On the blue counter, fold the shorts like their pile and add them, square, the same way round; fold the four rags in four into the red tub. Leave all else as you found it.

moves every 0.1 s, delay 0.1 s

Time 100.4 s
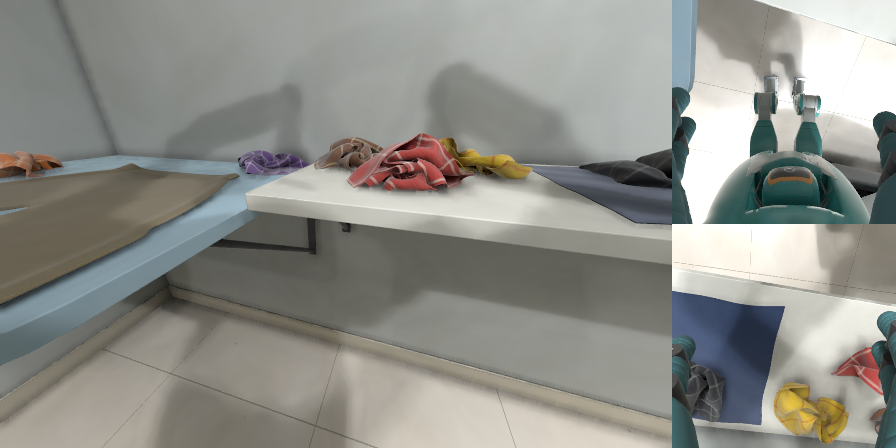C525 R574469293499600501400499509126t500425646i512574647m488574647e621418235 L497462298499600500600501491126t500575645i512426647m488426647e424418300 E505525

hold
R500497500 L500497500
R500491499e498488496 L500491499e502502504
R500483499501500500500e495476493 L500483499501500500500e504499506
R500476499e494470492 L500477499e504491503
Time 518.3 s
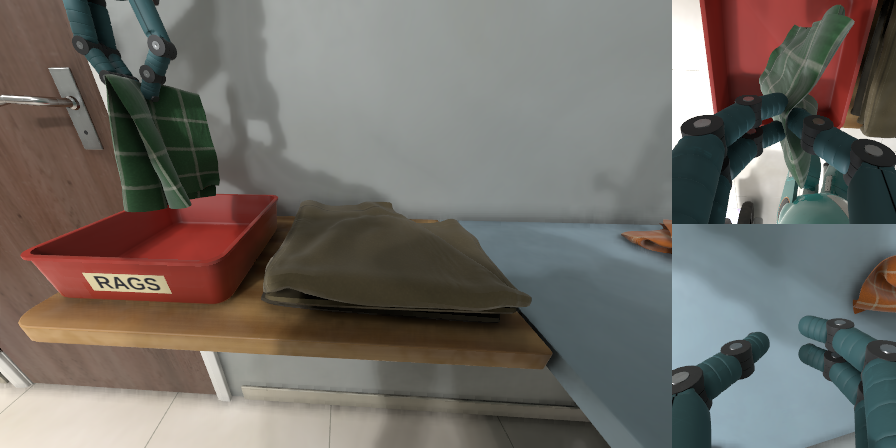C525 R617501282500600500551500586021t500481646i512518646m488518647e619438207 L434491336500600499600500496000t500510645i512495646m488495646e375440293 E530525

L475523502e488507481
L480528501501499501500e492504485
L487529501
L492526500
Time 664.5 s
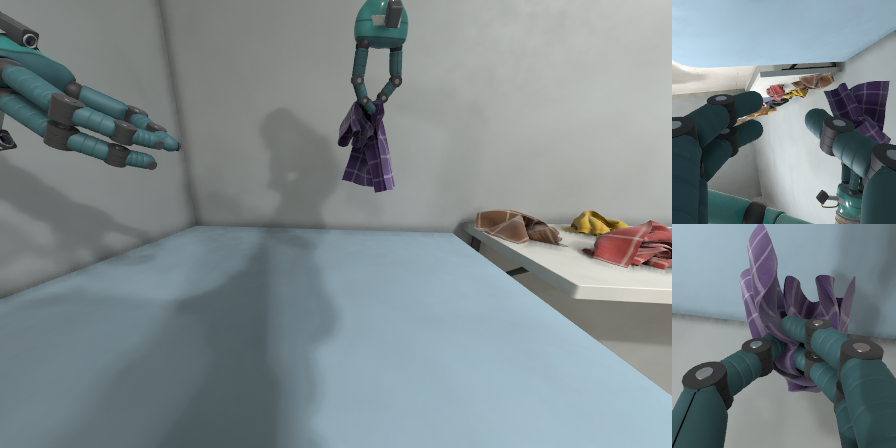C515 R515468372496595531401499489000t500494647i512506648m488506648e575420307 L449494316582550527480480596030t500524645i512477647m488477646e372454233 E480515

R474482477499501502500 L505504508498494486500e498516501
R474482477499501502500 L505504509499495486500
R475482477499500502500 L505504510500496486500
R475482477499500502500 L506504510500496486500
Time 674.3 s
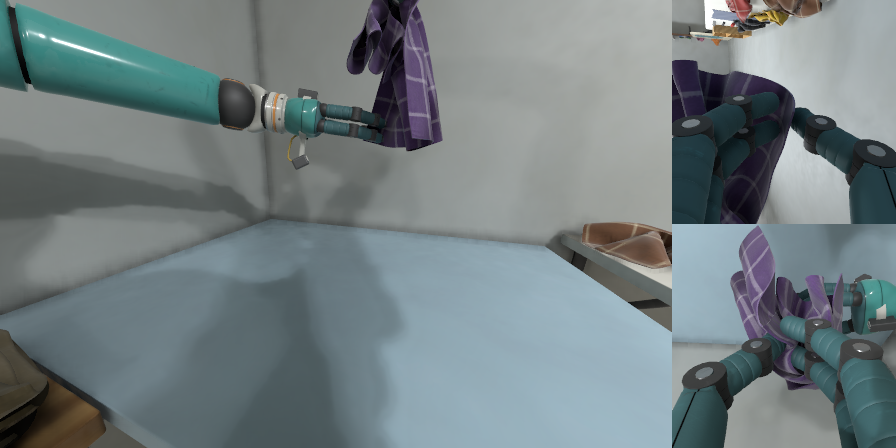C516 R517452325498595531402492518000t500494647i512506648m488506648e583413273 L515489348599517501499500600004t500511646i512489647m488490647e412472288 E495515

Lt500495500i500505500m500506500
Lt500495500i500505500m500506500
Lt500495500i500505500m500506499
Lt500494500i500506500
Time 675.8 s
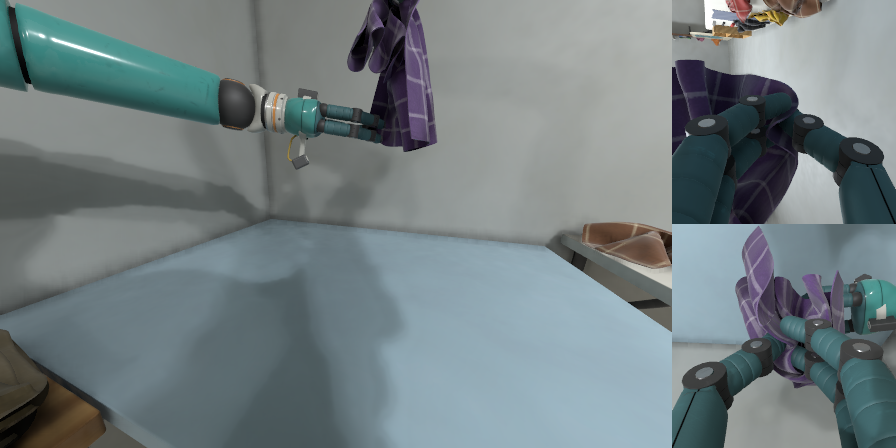C516 R517452325498595531402492518000t500494647i512506648m488506648e583413273 L515489348599517501499500600000t500504646i512497646m488497647e412472288 E495515

R502501503498505506500 L489494497501499506500
R504502504496509509500 L483490494501498509500
R505503504495511511500 L479489492502498512500e483465490
R505503505495511512500 L477487493503499513500
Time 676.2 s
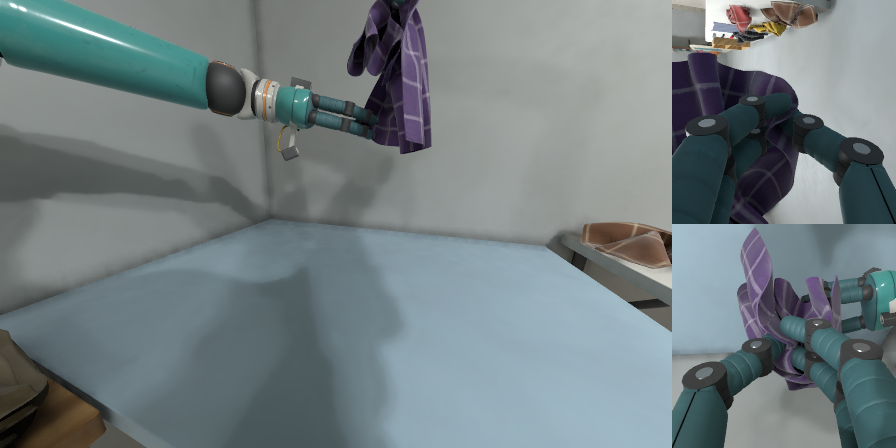C516 R518452326492596528404485526000t500494647i512505648m488506648e585414273 L510486347597525503498499600000t500504646i512497646m488497647e408466287 E495515

R505503505495511512500 L478487493502499513500
R505504505495512512500 L480488493502498513500
R505503505495512512500 L483485493502498513500
R504504504494511512500 L487484493502499514500
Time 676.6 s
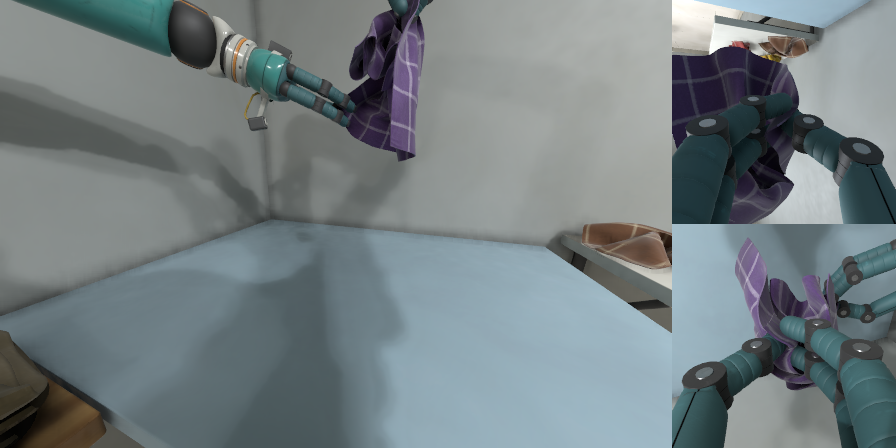C516 R520454328479595523415471543000t500494646i512505648m488505648e591418273 L500482344590543507496494600000t500504646i512497646m488497647e402451281 E495515

R504505504493510512500 L490484494501499514500
R505507505492509512500e511508498 L490484495501498513500
R504507504491508512500 L489485495501498513500
R504506504491508512500 L489485494501498513500
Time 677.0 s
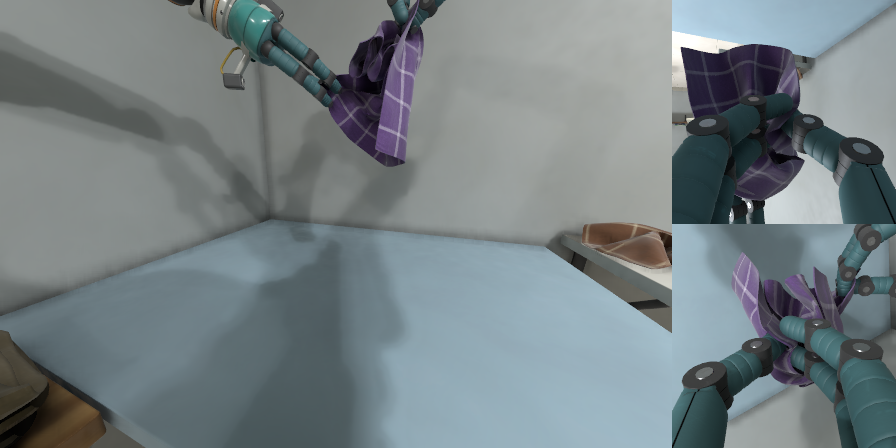C516 R522456330465592517429462559000t500494646i512505648m488505648e597422272 L495475341580560510495490599000t500504646i512498646m488497647e402437277 E495515

R504506504491508512500 L490483495502497513500
R504507503491508513500 L492485495502497514500t500472481e511472488
R504507503491508513500 L494486495501498513500e514474490
R504507503491508512500 L496487496502498513500i500521488
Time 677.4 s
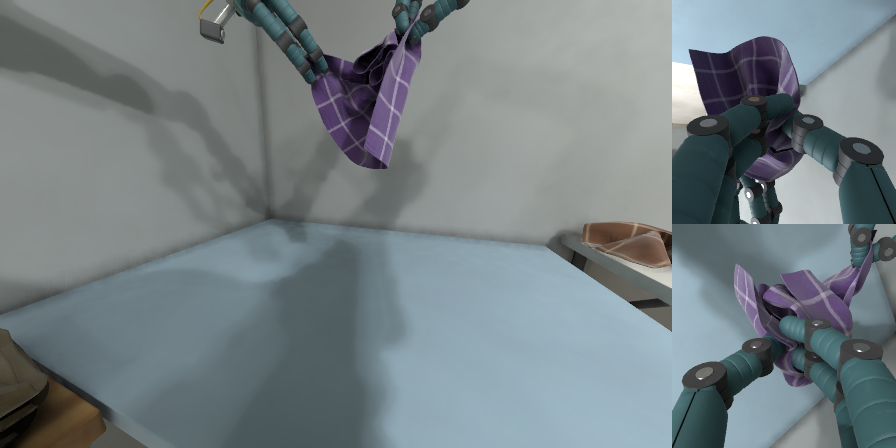C515 R525458336449586509444459572000t500494646i512505648m488505648e605426278 L491467343565574517491486599000t500503645i512498646m488497647e408425274 E495515

R503508504490508512500 L497488497502497513500
R502508504490508512500 L498488498502497513500
R501508504490507512500 L499488498502498513500
R499508503490506512500 L500488497502498513500
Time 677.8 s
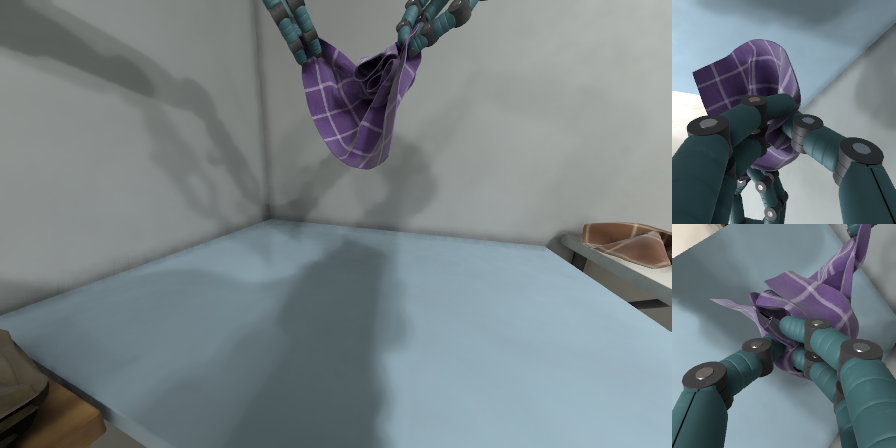C516 R524462333435576506463461584000t500494646i512505648m488505648e607432271 L487463338549585520492481598000t500503645i512499645m488497647e412416268 E495515

R496509503489505513500 L499488497502497513500
R494510503488505513500m500474485e504518507 L499488497502497513500
R494510504488505512500e505521507 L498489497502497513500e519489496
R494510504489504512500e505522506 L499489497502497513500e516494499
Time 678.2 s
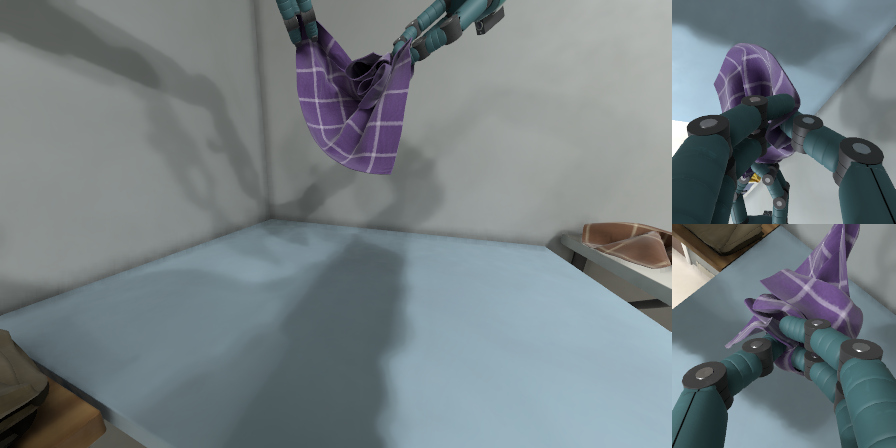C516 R522465334422562500477471593000t500494646i512505648m488505648e610439273 L486457337531592525492476597000t500503645i512499645m488497648e421410265 E495515

R494510503489504512500e505522505 L499489497502497513500e516496501
R494510503489504512500e505523505 L501490498502497513500e518497501
R493510502489504513500e504525505 L503490498503496512500e520498502
R489512502490503514500e503530506 L504491498503496512500e520499502
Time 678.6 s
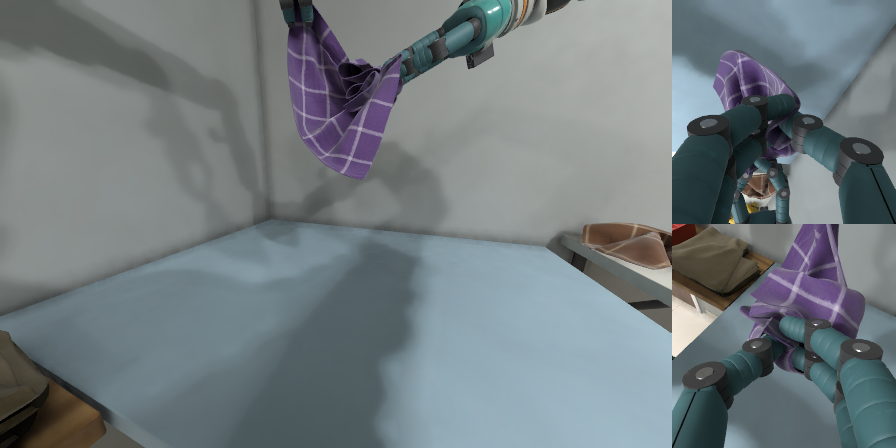C516 R520470335411546496487484598000t500494646i512505648m488505648e612449275 L485453336511595529493471596000t500503645i512499645m488497648e428408265 E495515

R483513501491502514500e500538509 L503491498503496513500e521500503
R479513501492501515500e497545510 L503491498503496513500e522500502
R479514500493500516500e494548509 L503493498502496512500e523500501
R483511500495500513500e493540507 L503493499502497509500
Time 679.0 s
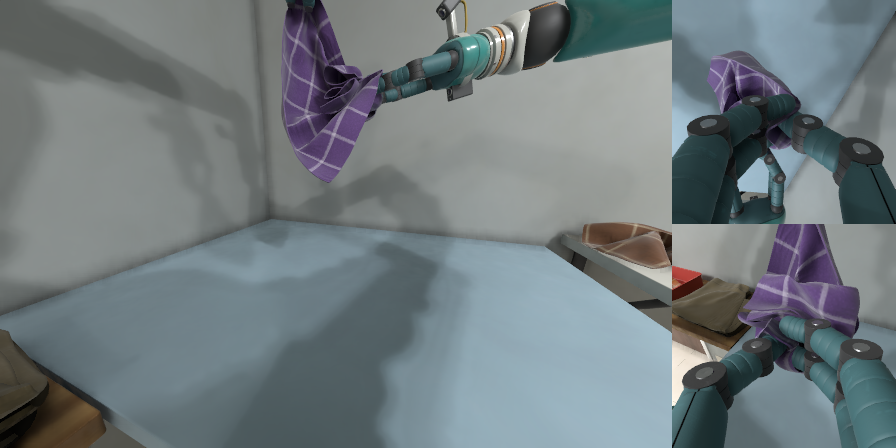C516 R513474336403525494492495600000t500494646i512505648m488505648e612465279 L486448335491594534493465594000t500503645i512500645m488497648e437408266 E495515

R488507500497500509500e494528504 L502494499502498507500
R493505500498500505500 L500498499501498504500
hold
R499500500
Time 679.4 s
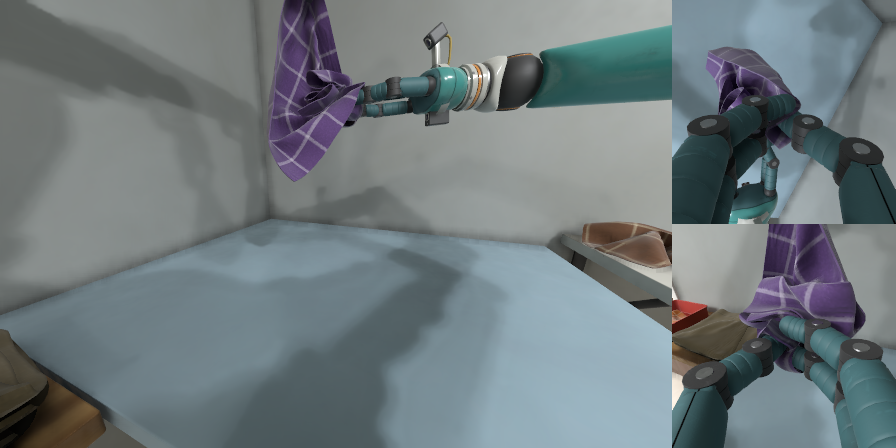C515 R509477341401510491491500600000t500494646i512505648m488505648e612478287 L488445339479591536492462592000t500503645i512500645m488497648e446406269 E495515

hold
R500500500
hold
hold
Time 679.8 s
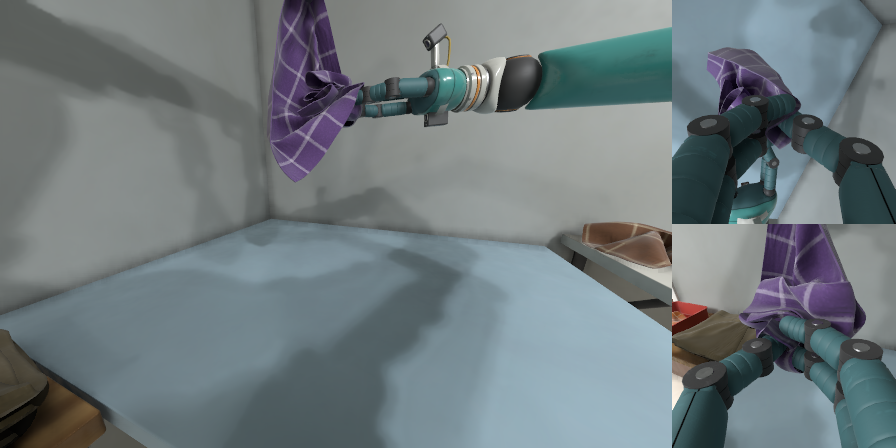C516 R507477337401510493493500600000t500494646i512505648m488505648e609478281 L487446335480591536493462592000t500503645i512500645m488497648e443407265 E495515

hold
hold
hold
hold
